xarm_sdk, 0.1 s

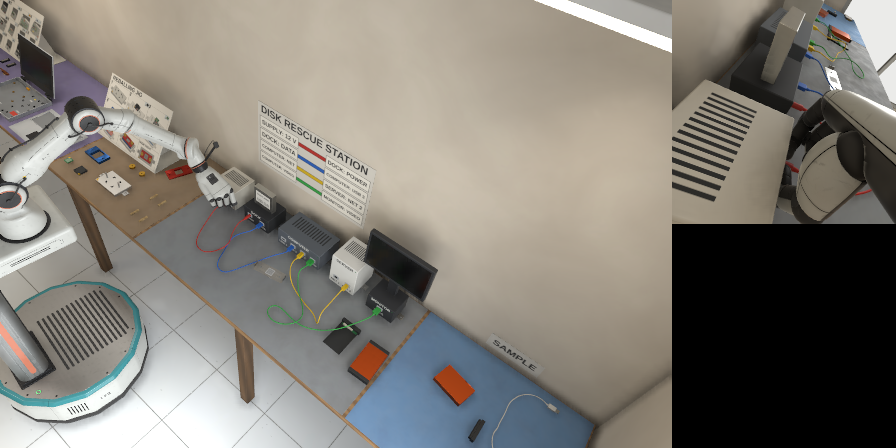R 750 -231 34, 19 1 -98, 2 -100 0, 1, tips 24 50 154, 26 81 157, 9 64 89, -14 62 79, -31 60 72. Base. Camera -63 -1500 1550, 53 43 -73, 71 -70 11
arm.set_servo_cartesian([749.8, -231.4, 33.7, -179.7, -11.1, 1.3])
arm.set_gripper_position(4)
arm.move_thumb(23.7, 50.4, 154.0)
arm.move_index(26.1, 80.5, 156.6)
arm.move_middle(9.4, 64.1, 88.5)
arm.move_ring(-14.1, 61.5, 79.5)
arm.move_little(-31.4, 59.8, 72.0)
base.move(0.0, 0.0, 0.0)

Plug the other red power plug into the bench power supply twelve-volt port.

arm.set_servo_cartesian([749.7, -231.0, 36.5, -179.7, -11.1, 1.3])
arm.set_gripper_position(91)
arm.move_thumb(24.3, 38.7, 155.0)
arm.move_index(24.6, 92.7, 156.6)
arm.move_middle(9.4, 61.6, 97.0)
arm.move_ring(-14.1, 59.0, 83.5)
arm.move_little(-30.9, 57.8, 76.5)
